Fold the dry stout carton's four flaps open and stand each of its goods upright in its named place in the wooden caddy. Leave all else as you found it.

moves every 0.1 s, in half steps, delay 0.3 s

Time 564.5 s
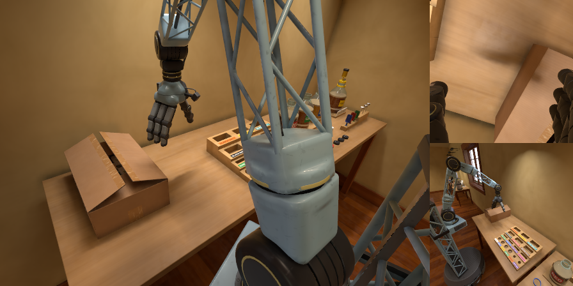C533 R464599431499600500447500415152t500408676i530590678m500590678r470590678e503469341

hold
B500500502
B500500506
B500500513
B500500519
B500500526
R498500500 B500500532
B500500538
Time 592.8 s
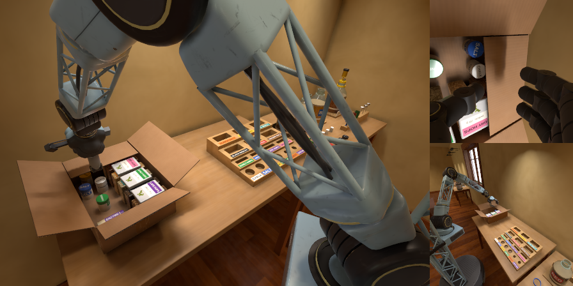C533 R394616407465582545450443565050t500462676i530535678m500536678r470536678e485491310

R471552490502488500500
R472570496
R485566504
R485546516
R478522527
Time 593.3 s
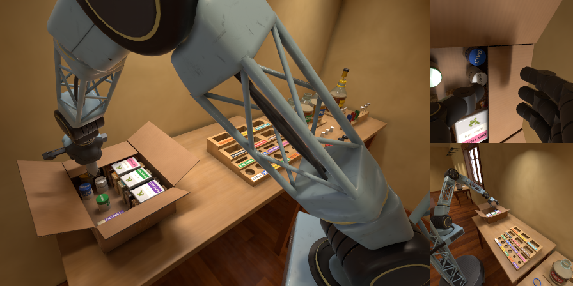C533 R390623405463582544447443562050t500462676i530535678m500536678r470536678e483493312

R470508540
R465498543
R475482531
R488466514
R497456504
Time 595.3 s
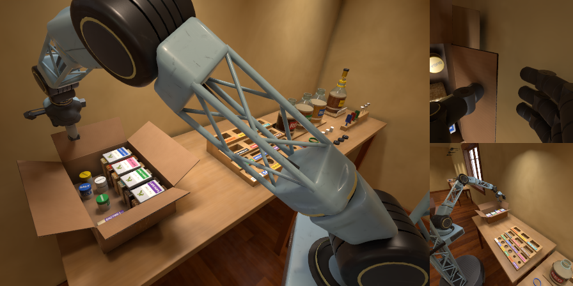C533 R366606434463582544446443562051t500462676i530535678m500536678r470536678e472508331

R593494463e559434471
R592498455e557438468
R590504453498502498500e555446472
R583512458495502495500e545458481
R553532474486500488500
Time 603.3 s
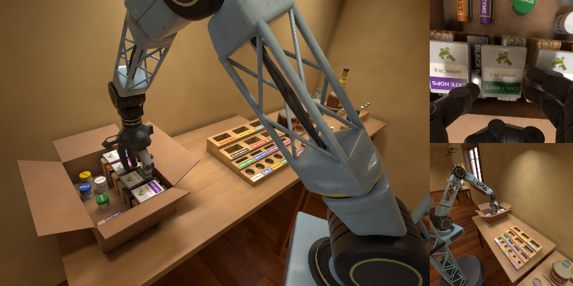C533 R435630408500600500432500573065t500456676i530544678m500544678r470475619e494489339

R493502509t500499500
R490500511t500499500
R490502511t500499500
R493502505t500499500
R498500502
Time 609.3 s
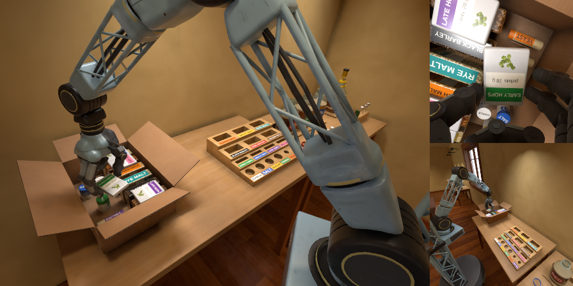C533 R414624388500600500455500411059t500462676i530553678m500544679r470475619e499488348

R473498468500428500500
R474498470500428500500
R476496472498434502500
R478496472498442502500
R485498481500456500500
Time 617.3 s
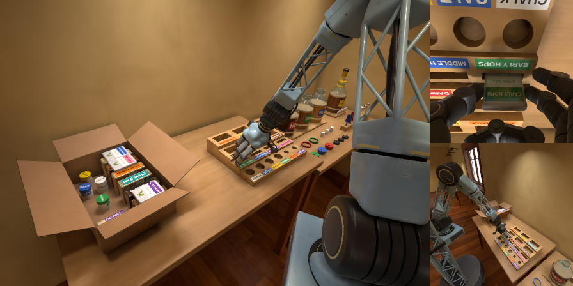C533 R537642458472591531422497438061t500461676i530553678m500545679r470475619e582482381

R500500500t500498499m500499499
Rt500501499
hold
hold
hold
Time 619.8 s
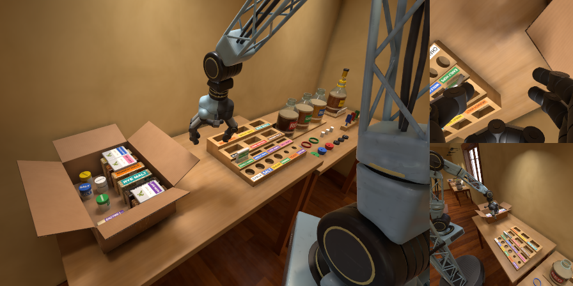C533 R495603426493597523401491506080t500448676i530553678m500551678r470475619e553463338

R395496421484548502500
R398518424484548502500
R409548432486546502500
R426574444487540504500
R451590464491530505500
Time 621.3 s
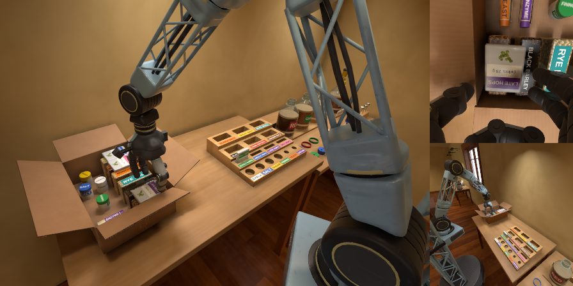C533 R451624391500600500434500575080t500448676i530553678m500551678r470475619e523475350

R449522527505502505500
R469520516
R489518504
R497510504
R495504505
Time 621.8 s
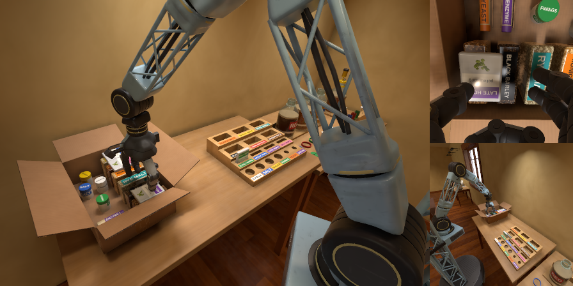C533 R441628397497600503435496576080t500448676i530553678m500551678r470475619e516480354

R490502513
R485502518
R483500522t500500501
R483498522
R490486513t500501501
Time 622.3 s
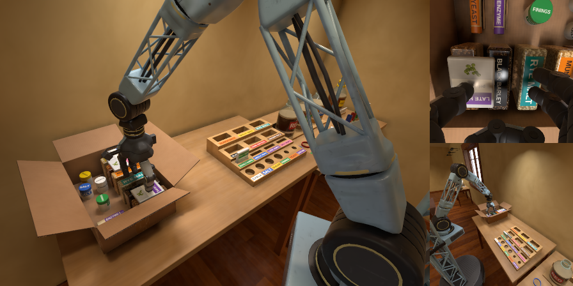C533 R438631399497600503435496576081t500447676i530553678m500551678r470475619e513483356

R500476502t500502500
R522480487500500500500t500501500
R544492474496500497500
R551498471495500495500
R546498475495500495500
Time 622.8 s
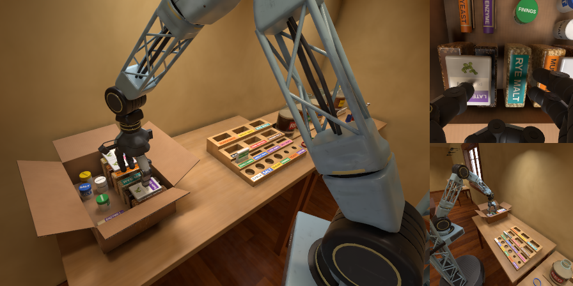C533 R435628402497600504435495576080t500447677i530553678m500551678r470475619e513483357

R529500484
R511500494498500498500
hold
hold
R500510498
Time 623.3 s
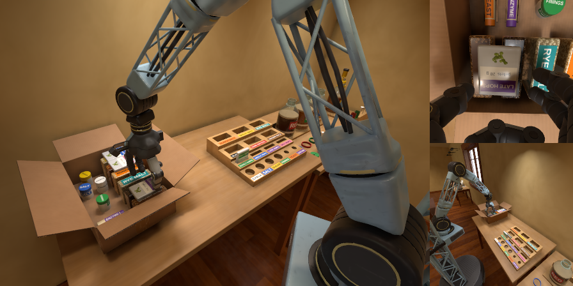C533 R446627396499600501435499576080t500448676i530553678m500551678r470475619e519478354

R503522496
R501528496
R500524498
R500520500
R500516500
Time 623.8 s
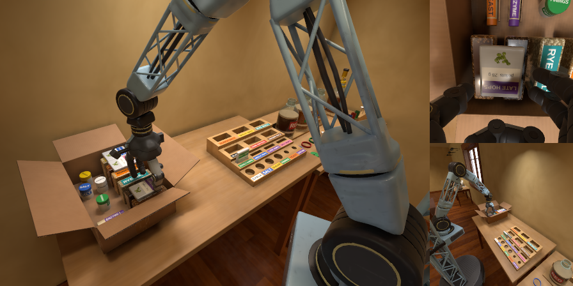C533 R446629396500600500435500576080t500448676i530553678m500551678r470475619e517479354

R500510500
hold
hold
hold
R500502500
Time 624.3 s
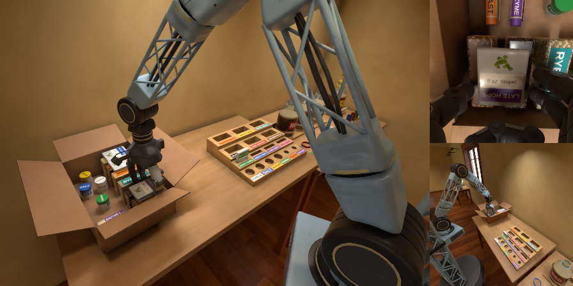C533 R446634396500600500435500576080t500448676i530553678m500551678r470475619e515481356

hold
R500502500
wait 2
R500502500
R500504500
Rt500499499
hold
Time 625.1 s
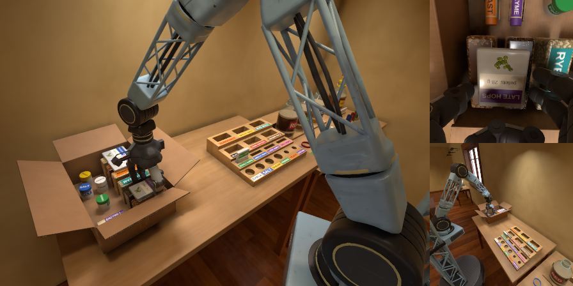C533 R446635396500600500435500576080t500448676i530553678m500551678r470475619e515481356

Rt500498499
Rt500498499
Rt500499500m500493500
Rt500511500
Rm500492500
Rm500492499
Rm500492499
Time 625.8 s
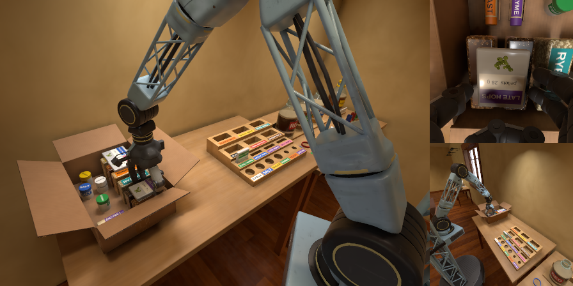C533 R446635396500600500435500576080t500447675i530553678m500550678r470475619e514482356

Rm500492499
hold
hold
hold
hold
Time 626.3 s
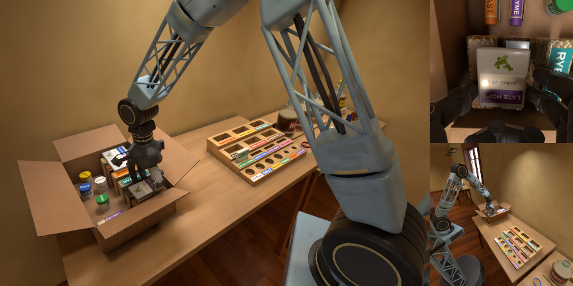C533 R446635396500600500435500576066t500454676i530553678m500544678r470475619e514482356

hold
R502500500m500495500
hold
R500500500
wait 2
Rt500509500m500493500
hold
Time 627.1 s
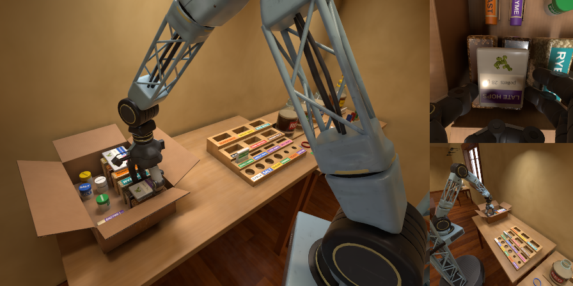C533 R446635396500600500435500576065t500455676i530553678m500542678r470475619e515481356

hold
Rm500492499
hold
hold
hold
hold
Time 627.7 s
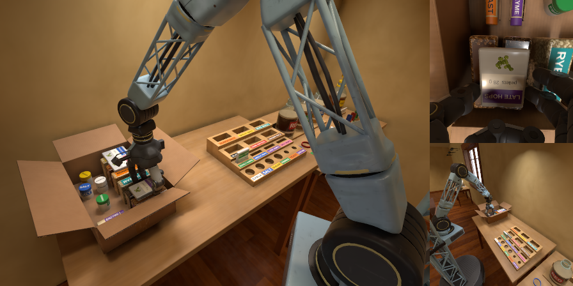C533 R446635396500600500435500576062t500458676i530553678m500543678r470475619e515481356

hold
R498484500500490500500
R494466497500476500500
R489454492500456502500
R482456487500442502500
R476464484500434500500
R473474480498428500500m500492499
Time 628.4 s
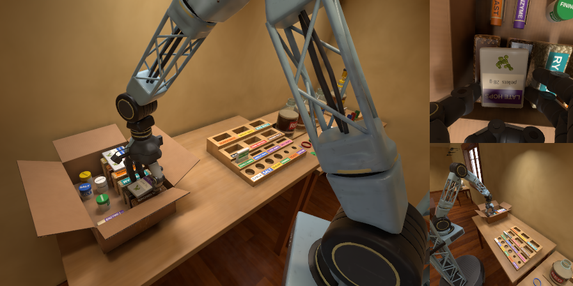C533 R445629395500600500423500564061t500459676i530553678m500543678r470475619e518479355

R469480477498426500500e509504520
R469486477500426500500e505508521
R469492477500426500500
R467494477500426500500
R465494475498426500500
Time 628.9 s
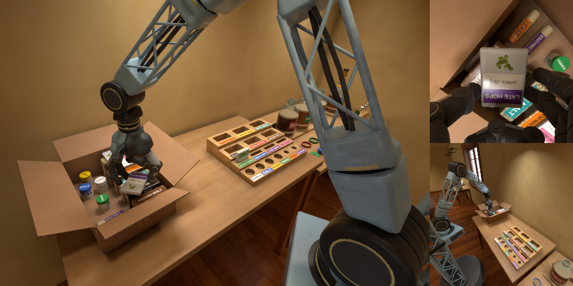C533 R438622389500600500400500503060t500459676i530553678m500542678r470475619e521479358

R467498475498426500500
R467502475498426502500
R465500475500426502500
R465500475500426502500
R465502475500426500500
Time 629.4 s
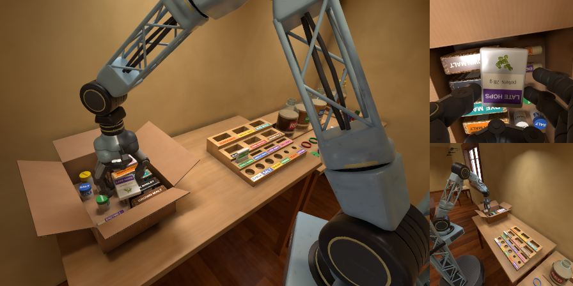C533 R429621383500600500421500438060t500459676i530553678m500542678r470475619e519483364

R465502475500426500500
R466502473498426500500
R465502475498426502500
R467502477500426502500e487530532
R467502475500426500500
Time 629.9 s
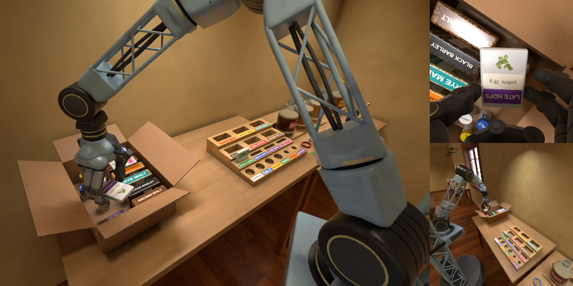C533 R420621376500600500479500402060t500459676i530553678m500542678r470475619e516488370

R465502475500428500500
R467502475500434502500
R473502478500440502500
R480500485500454500500
R485502490500470500500
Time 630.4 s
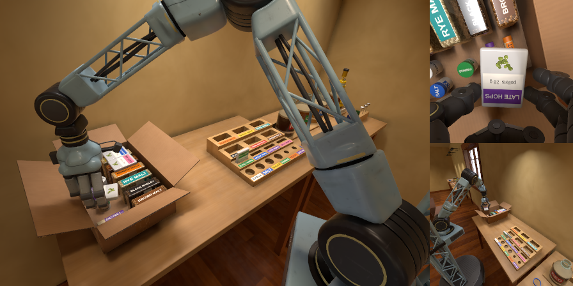C533 R411622369500600500544500410060t500459676i530553678m500542678r470475619e511496377

R493500495500486500500
hold
hold
hold
R506516499500500500500
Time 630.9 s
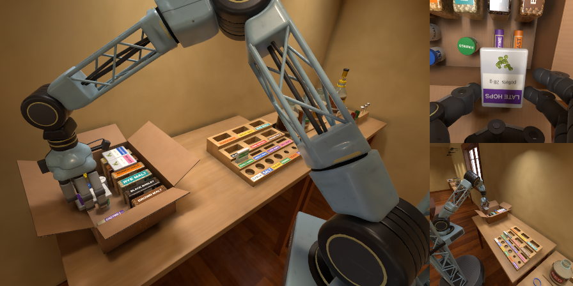C533 R408622367500600500565500424060t500459676i530553678m500542678r470475619e509499380

R510532498500498500500
R510536500
R508530503
R506528503
R504526503
R504510503
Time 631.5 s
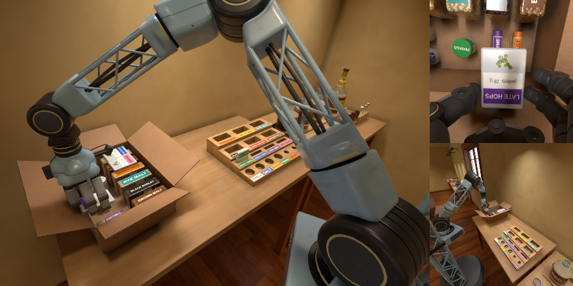C533 R409627367500600500566500425059t500459676i530553678m500542678r470475619e508501380

R505490505
R505472505
R504466503
R502476500
hold
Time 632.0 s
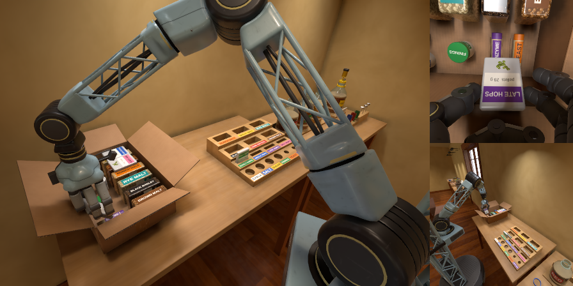C533 R410631368500600500566500425059t500459676i530553678m500542678r470475619e508502381

hold
hold
R502476502500506500500
R504452503500516500500e521478493
R511422508500532502500e537460481
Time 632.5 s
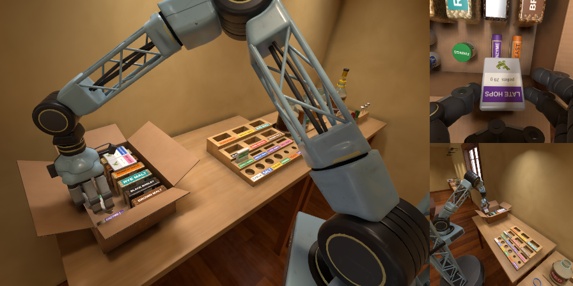C533 R411626368500600500566500425059t500459676i530553678m500542678r470475619e510499381

R520408515498548502500
R531412523498562502500
R540428530500570502500
R545446535500572502500
R549458536500574502500
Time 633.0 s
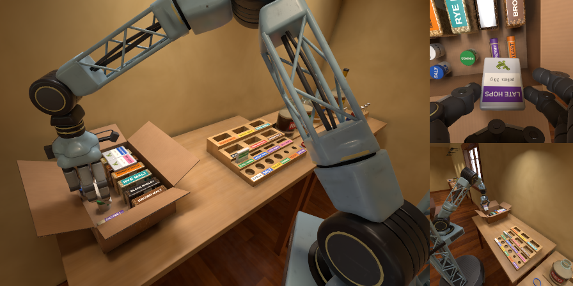C533 R413612370499600500547500412059t500459676i530553678m500542678r470475619e517492376

R553470538500574500500
R553478540500572500500
R555486541500572500500
R555490541500572500500
R556494541500572498500
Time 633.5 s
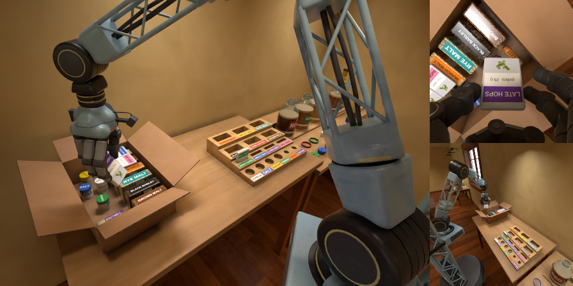C533 R427597380496600501476500403059t500459676i530553678m500542678r470475619e532476362

R556496541500572498500
R556498541500572498500
R556498541498572500500
R556498541498572500500e520490489
R558498543498572498500
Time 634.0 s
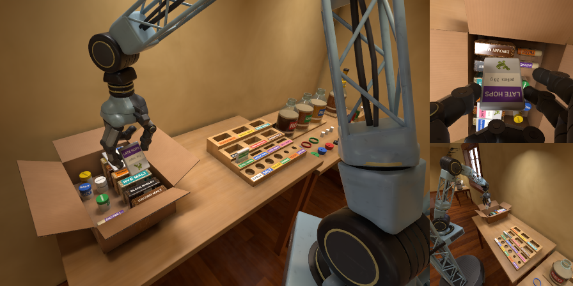C533 R440595390497600502424500435059t500459676i530553678m500542678r470475619e538471355

R558498543498572498500
R556500541498572498500
R556498541498572498500
R556498543498572498500
R556498543498572498500
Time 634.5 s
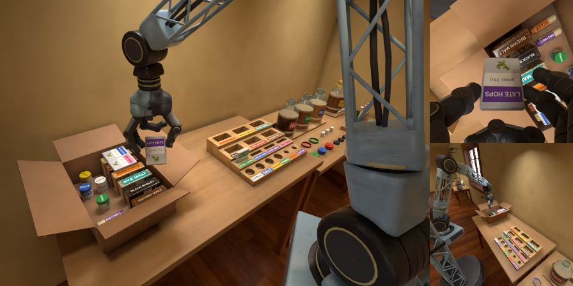C533 R455595401499600501400499496059t500459676i530553678m500542678r470475619e543469350

R556498543500574500500
R556498543502574500500
R556498541502572498500
R556498541500572498500
R556498541500572498500
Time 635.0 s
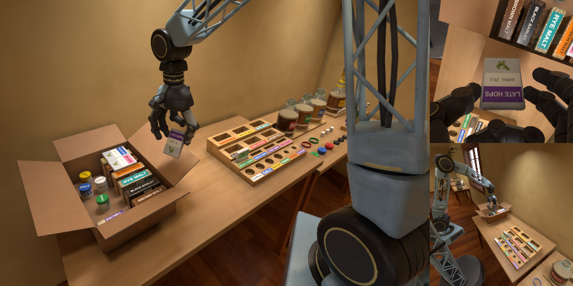C533 R470595412500600500420500560059t500459676i530553678m500542678r470475619e546467348

R558498541500572500500
R558498541502572500500e514500504
R556498541502572498500
R558498543500572498500
R556500541500572498500
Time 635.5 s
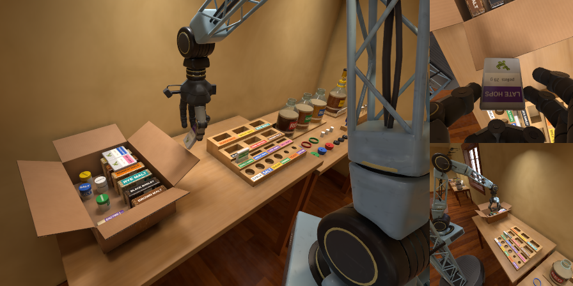C533 R487594425500600500482500598059t500459676i530553678m500542678r470475619e549466347

R556500543502574498500
R556498543502574500500
R556498541502572500500
R558498541500572498500
R556498541500572498500
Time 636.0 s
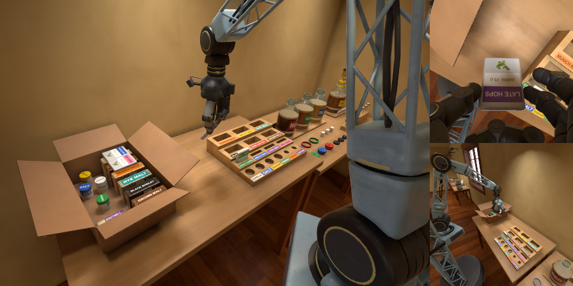C533 R502594436500600500548500588059t500459676i530553678m500542678r470475619e550467349

R556498543500572498500
R556498543500572500500
R556498541496572499500e506510527
R556498541494572501500
R558498543492572501500
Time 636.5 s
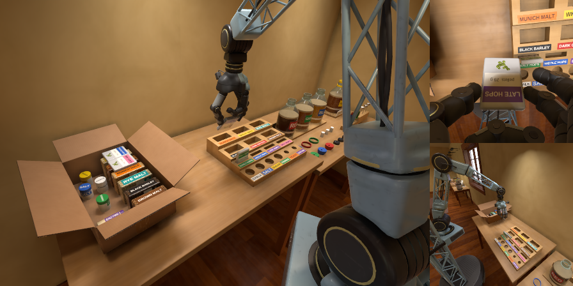C533 R518593448500600499592500538059t500459676i530553678m500542678r470475619e550468353

R556498543491572503500
R556500543490572502500
R558500541490572502500
R558498543492572501500
R556498541491572503500
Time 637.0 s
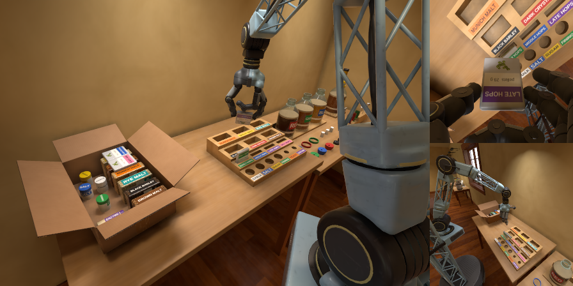C533 R532593459496600493596502472059t500459676i530553678m500542678r470475619e551472363

R556498541493570507500
R558502541494570513500
R557504537497570518500e535510525
R557508535499570522500
R555512535499568522500
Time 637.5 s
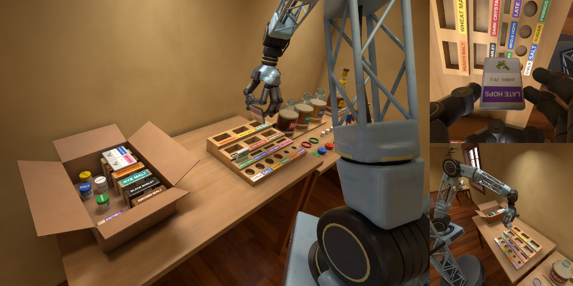C533 R546593469487599490563501422059t500459676i530553678m500542678r470475619e552476371

R553520534501568522500
R550530532501568522500
R550538528503570523500
R546552527503570523500
R541566524505568523500
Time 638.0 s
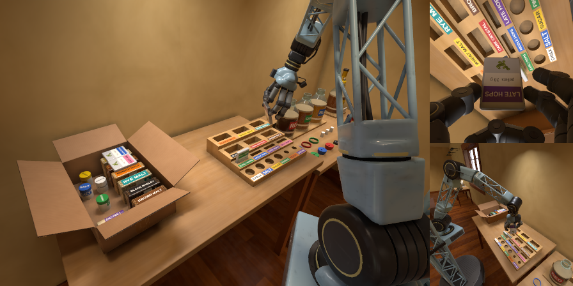C533 R562596480464593505496504400059t500459676i530553678m500542678r470475619e561480378

R532580519505562521500
R524592514506556517500
R515594506506546513500
R506592499507534509500
R503574496507522505500
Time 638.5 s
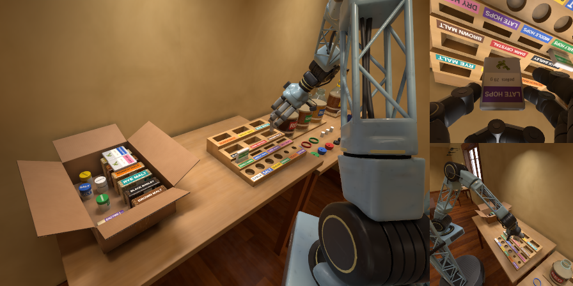C533 R572611487456585529443499418059t500459676i530553678m500542678r470475619e566482382

R499554496506514503500
R498526498
R496508497500502500500
hold
hold
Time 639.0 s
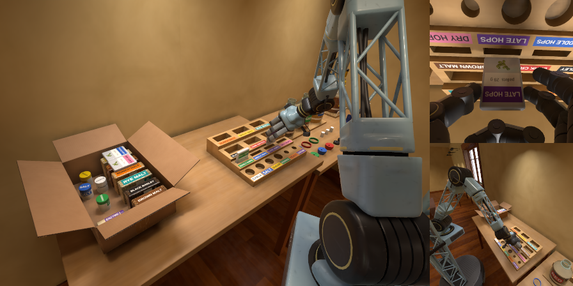C533 R574632489460579546422496438059t500459676i530553678m500542678r470475619e571488390

R502506498504498503500
R502512498505498505500
R502514500503498505500
R498510500
R498514500
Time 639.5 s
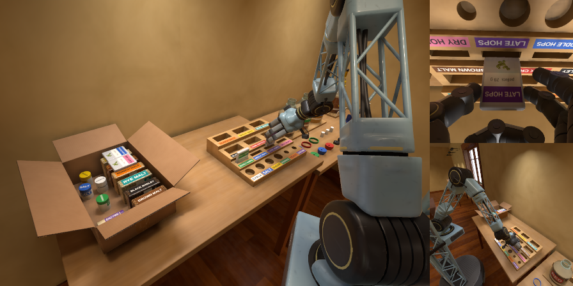C533 R574633489459578547422496438059t500459676i530553678m500542678r470475619e572489391

R500520498
R502524500
R500524500
R500522498
R500522498
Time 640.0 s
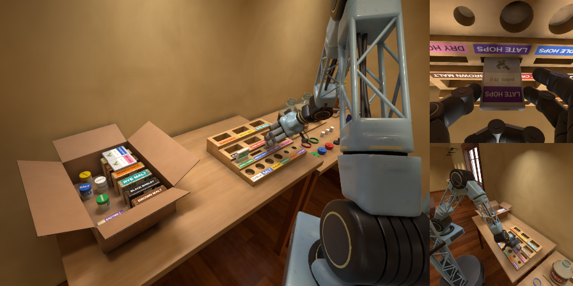C533 R574637489457577547422496437059t500459676i530553678m500542678r470475619e574491393

R500514500
R500504500
hold
hold
Rt500489500m500507500
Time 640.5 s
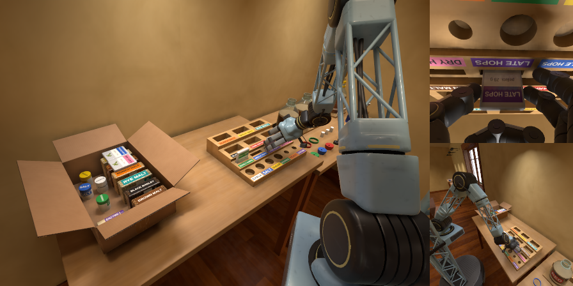C533 R575643489457577547422496437059t500459676i530553678m500542678r470475619e575495397

Rt500487501m500508501
Rt500486501m500508501
Rt500493500m500507500
Rt500499499m500503499
Rt500503499m500501499
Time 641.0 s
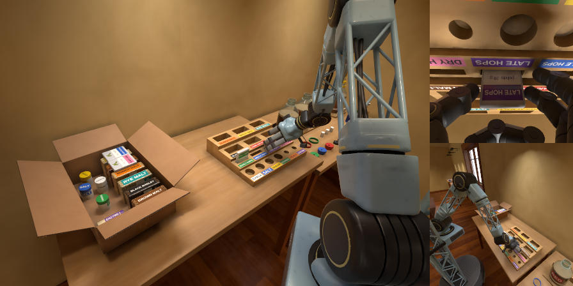C533 R575643489457577547422496437071t500452676i530553678m500546679r470475619e575494397

hold
Rm500499500
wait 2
R500478500498496498500
R496454499497490495500
R488426498496478489500
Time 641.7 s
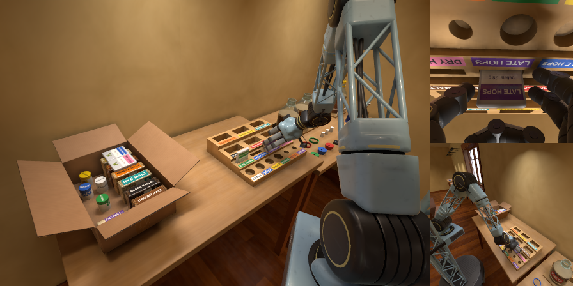C533 R574643489457577547422496437079t500449676i530553678m500551678r470475619e575494397

R478412497493466483500
R459410490489454476500
R444416483490444470500
R430426479491436464500
R417440473492428460500
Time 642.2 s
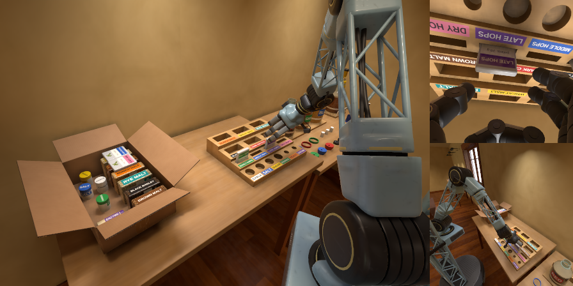C533 R570624487457584533440501420079t500449676i530553678m500550678r470475619e567486387

R406454469492422456500
R398468468492418456500
R394476466494418459500e427498473
R389484461497416463500e438496470
R385486458500412472500
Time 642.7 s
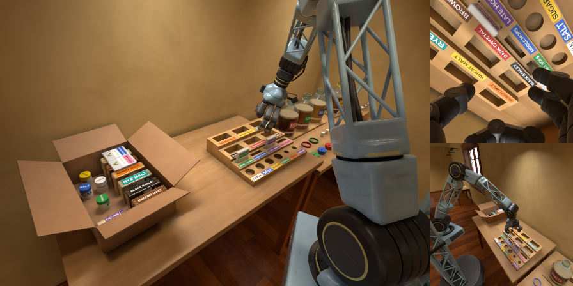C533 R551611480475597508495507400079t500449676i530553678m500550678r470475619e552482380

R381488456502408484500
R381488456501406494500
R384488454500406500500
R382488454500406500500
R382488454500406500500
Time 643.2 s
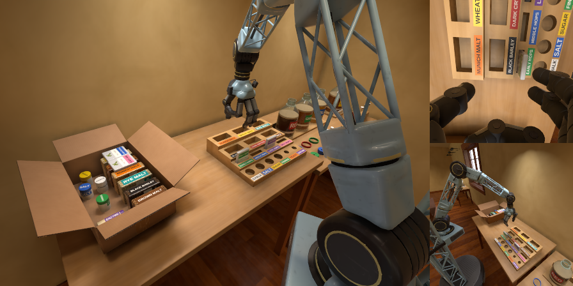C533 R519606467499600500576500435079t500449676i530553678m500550678r470475619e536479369

R382486454500406500500
R384486454500408500500e491500495
R383488456498408502500
R383488456498406502500
R383488456498406502500
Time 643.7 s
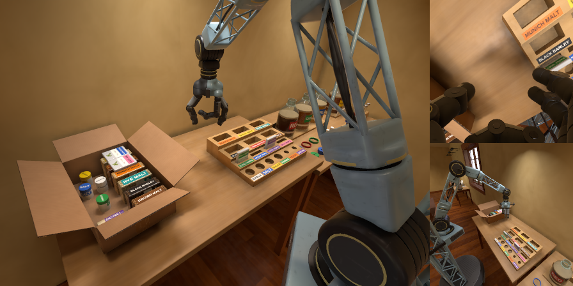C533 R487603455501600500599499516079t500449676i530553678m500550678r470475619e532478365

R382488454498406502500
R384488454498408502500
R384490454498408500500
R386494454500406500500
R387508457500406500500
